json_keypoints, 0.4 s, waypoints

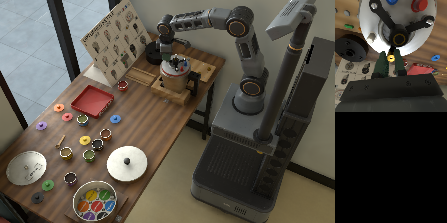R 495 19 210, 0 0 -100, -35 94 0, 17. Base. Camera -59 1211 1420, 26 -57 -78, -91 -42 0
{"arm": {"points": [495.3, 19.4, 330.2, 501.9, 2.1, 210.2, 489.1, 36.4, 210.2]}, "base": [0.0, 0.0, 0.000]}

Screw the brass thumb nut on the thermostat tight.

{"arm": {"points": [495.3, 19.4, 330.2, 502.2, -5.6, 210.2, 488.8, 44.2, 210.1]}, "base": [0.2, 0.0, 0.000]}
